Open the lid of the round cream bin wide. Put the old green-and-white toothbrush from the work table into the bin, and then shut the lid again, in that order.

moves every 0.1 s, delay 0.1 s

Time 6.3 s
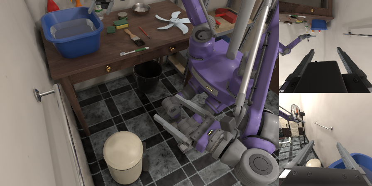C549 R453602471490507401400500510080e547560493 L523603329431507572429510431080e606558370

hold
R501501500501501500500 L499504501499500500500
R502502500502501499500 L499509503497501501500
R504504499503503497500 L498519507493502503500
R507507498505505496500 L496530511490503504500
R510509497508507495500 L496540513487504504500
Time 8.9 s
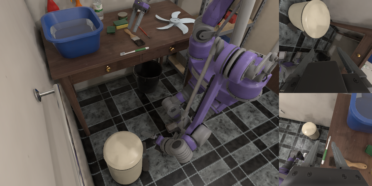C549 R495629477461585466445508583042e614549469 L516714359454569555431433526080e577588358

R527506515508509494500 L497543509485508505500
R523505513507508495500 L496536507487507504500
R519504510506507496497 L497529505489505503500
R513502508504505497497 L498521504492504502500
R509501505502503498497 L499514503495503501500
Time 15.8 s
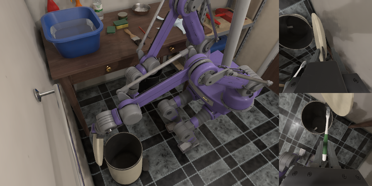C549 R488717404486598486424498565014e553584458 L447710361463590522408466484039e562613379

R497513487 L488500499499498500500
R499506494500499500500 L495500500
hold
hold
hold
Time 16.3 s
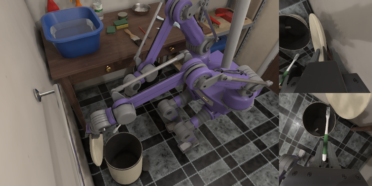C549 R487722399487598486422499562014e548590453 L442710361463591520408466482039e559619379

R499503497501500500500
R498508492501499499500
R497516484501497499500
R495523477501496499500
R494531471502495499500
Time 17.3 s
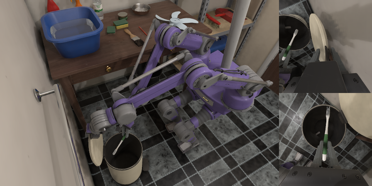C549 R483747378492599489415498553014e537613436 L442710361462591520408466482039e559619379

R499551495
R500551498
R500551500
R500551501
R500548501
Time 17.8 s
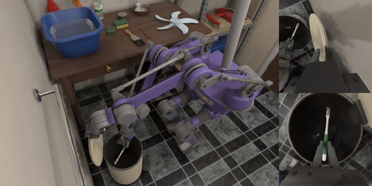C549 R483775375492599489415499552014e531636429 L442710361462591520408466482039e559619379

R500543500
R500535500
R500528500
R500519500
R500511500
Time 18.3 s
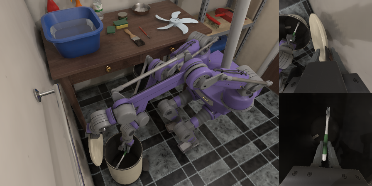C549 R483795376492599489415499552014e530657427 L442710361462591520408466482039e559619379

R500505500
hold
hold
hold
R500500500500499500522
hold
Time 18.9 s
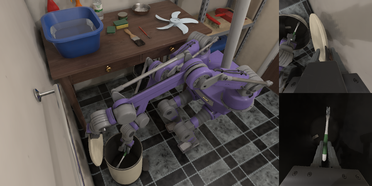C549 R483797376492599489414499551014e531660427 L442710361462591520408466482039e559619379

hold
hold
hold
hold
R500497500
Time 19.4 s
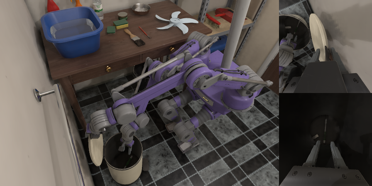C549 R483797376492599489414499551036e531660427 L442710361462591520408466482039e559619379

R500492501499500501500
R500484502498500502500
R501474504498499503500
R502464507497498505500
R504457510496498507500
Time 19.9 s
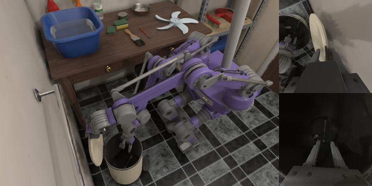C549 R483788377488598486414497550036e530652428 L442710361462591520408466482039e559619379

R505453513495498508500
R506453516495498508500
R507456521495498507519
R510459526496498507500
R511462530497498507538
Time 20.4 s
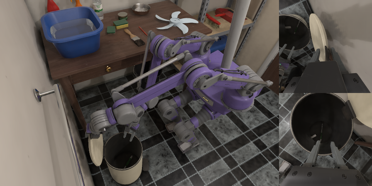C549 R487761387474594476413488548047e533621435 L442710361462591520408466482039e559619379

R512465533497498507500
R512469532498499506518
R511474528498499505500
R508481522499499504500
R505487515499499502500
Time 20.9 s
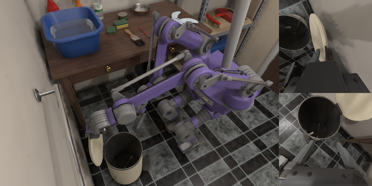C549 R492747402466590472413481546080e536608442 L443710361462591520408466482039e559619379

R503493507499500501500
hold
R500500500
R500500500
hold
L501500500
L504499500500501500500
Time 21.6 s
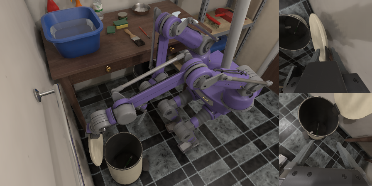C549 R493744405465589471413481546080e537604444 L442710361462591520408466482039e559619379

L511499500500502501500
L519499501501502502500
L527500502501503502500
L534501503501504502500
L541504504501505503505
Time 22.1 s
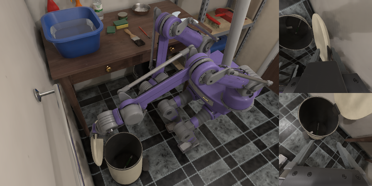C549 R493744405465589471413481546080e537604444 L452710361461589522408463486039e565608379

L547507504501506504500
L549513505501508505513
L549518505501509505500
L547524505501509505507
L544530505500510505500
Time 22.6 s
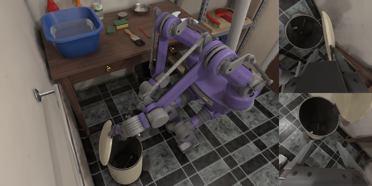C549 R493744405465589471413481546080e537604444 L477716364456585529411455497058e575597378

L540536506500511505507
L535542507499512505500
L531544507498513506507
L527547508497514506500
L522547507497515507506
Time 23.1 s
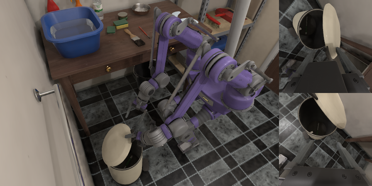C549 R493744405465589471413481546080e537604444 L496734367452580536418445514073e571604372

L518545506496515508500
L514541505495514508500
L511535505496513507500
L507529504496511506500
L505524503496510505500
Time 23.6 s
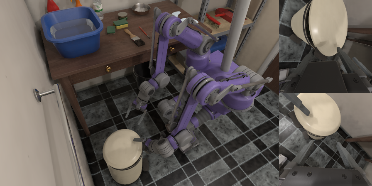C549 R493744405465589471413481546080e537604444 L505756370451576543434436538079e564625363

L504519503497508504500
L502515502498506503500
L501511501498504502500
L501507500
L500504500499501501500
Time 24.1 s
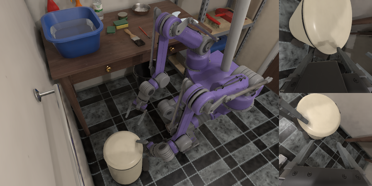C549 R493744405465589471413481546080e537604444 L507766371451574545444433550079e562635361

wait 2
L500500500
hold
L502498498
L504494495500500499500
L508486491499500498500
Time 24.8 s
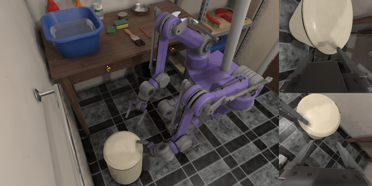C549 R493744405465589471413481546080e537604444 L507767371451574545445433551079e562636361

L513477486497500496500
L516467483495500495500
L516458483495500494500
L514455486494500493500
L512458492494500494500
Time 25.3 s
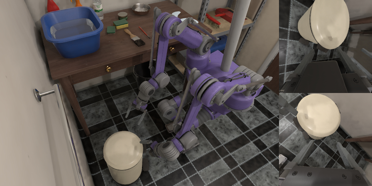C549 R493744405465589471413481546080e537604444 L514753364457580541441441554079e568618362

L508467496495500495500
L505478498497500497500
L502488500
L501496500
L500499500500500500500
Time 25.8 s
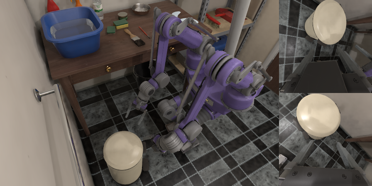C549 R493744405465589471413481546080e537604444 L518737361463586534436450558079e576601368

hold
hold
hold
hold
hold
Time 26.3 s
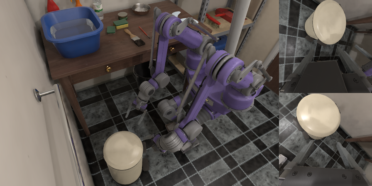C549 R493744405465589471413481546080e537604444 L518737361463586534436450559079e576601368

hold
hold
hold
hold
hold
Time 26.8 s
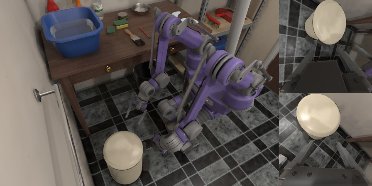C549 R493744405465589471413481546080e537604444 L518737361463586534436450559079e576601368

done
